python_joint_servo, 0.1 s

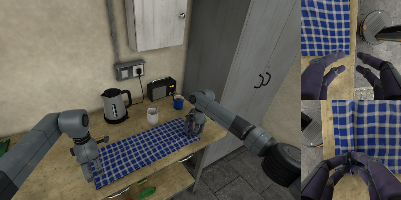R joints 86 -17 -83 32 93 -90 4, 709 194 26, -15 15 -98, 71 71 0, 0, tips 22 -5 176, 22 7 177, -22 8 176, -22 -10 176. L joints 63 135 -68 115 -68 91 -153, 262 573 134, -9 -9 -99, -70 -70 13, 31, tips 22 25 176, 22 -25 176, -22 -25 176, -22 25 176. Torso joints 603. Camera 3 223 748, 78 26 -57, 31 -95 -2
right.servo_j([1.502, -0.295, -1.443, 0.565, 1.624, -1.577, 0.073])
right.gripper.move(0.000)
right.move_thumb(0.022, -0.005, 0.176)
right.move_index(0.022, 0.007, 0.177)
right.move_middle(-0.022, 0.008, 0.176)
right.move_ring(-0.022, -0.010, 0.176)
left.servo_j([1.091, 2.356, -1.186, 1.998, -1.195, 1.582, -2.665])
left.gripper.move(0.031)
left.move_thumb(0.022, 0.025, 0.176)
left.move_index(0.022, -0.025, 0.176)
left.move_middle(-0.022, -0.025, 0.176)
left.move_ring(-0.022, 0.025, 0.176)
torso.move(0.603)

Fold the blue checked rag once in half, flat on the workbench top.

right.servo_j([1.498, -0.306, -1.444, 0.546, 1.622, -1.575, 0.063])
right.move_thumb(0.022, 0.029, 0.154)
right.move_index(0.022, -0.043, 0.140)
right.move_middle(-0.022, -0.039, 0.142)
right.move_ring(-0.022, 0.038, 0.143)
left.servo_j([1.091, 2.355, -1.186, 1.997, -1.195, 1.582, -2.664])
left.gripper.move(0.032)
